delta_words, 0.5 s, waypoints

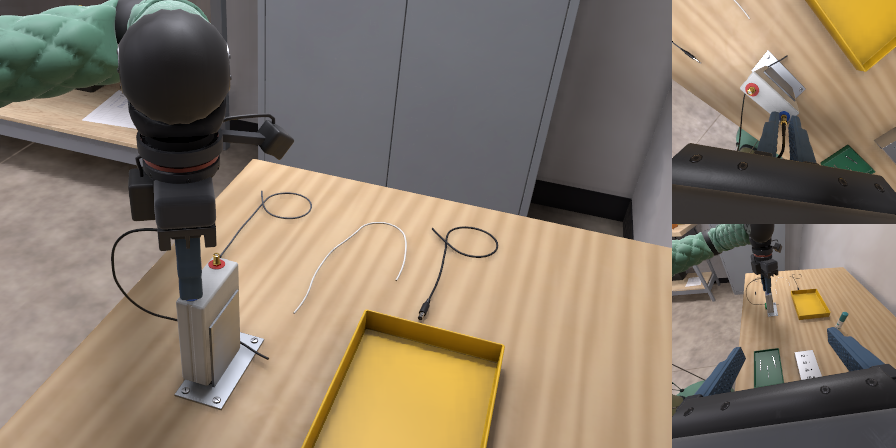R -231 257 137, 41 46 79, 91 -21 -35, 110. L -114 416 524, 0 100 0, 22 0 -98, 15. Camera 553, 3 55 83, 100 -6 0

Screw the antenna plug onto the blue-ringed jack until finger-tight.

R right 0 tipaway 0 L up 1 away 1 ccw 27 close 15
